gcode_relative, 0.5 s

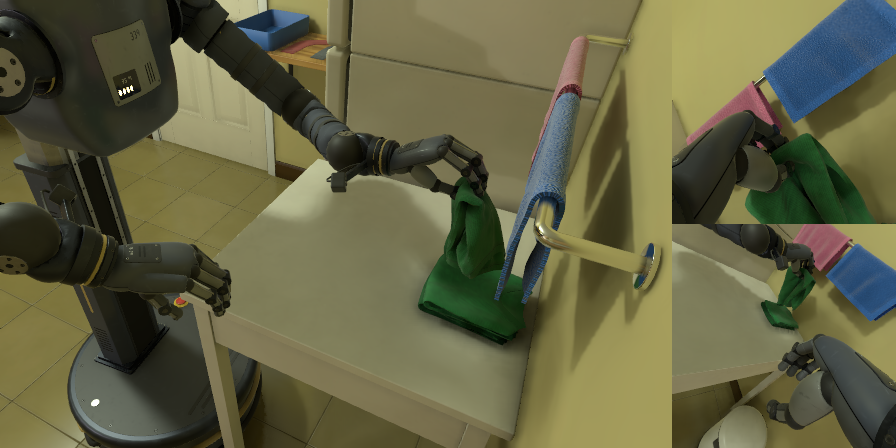R 411 -292 951, 20 17 -96, 75 61 26, 41, tips 15 19 124, 21 75 125, 4 75 125, -12 76 121, -27 77 109. L 724 8 1026, 87 -10 -48, -47 5 -88, 5, tips 15 -40 123, 22 -59 125, 4 -60 125, -12 -55 122, -27 -56 109. Base. Camera 717 -635 1422, -25 75 -61, 94 34 4

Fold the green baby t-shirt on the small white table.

T1 G91 G1 X0.0 Y0.0 Z0.0 A0.0 B0.0 C0.0 S41.3
T2 G91 G1 X0.0 Y0.0 Z0.0 A0.0 B0.0 C0.0 S0.0
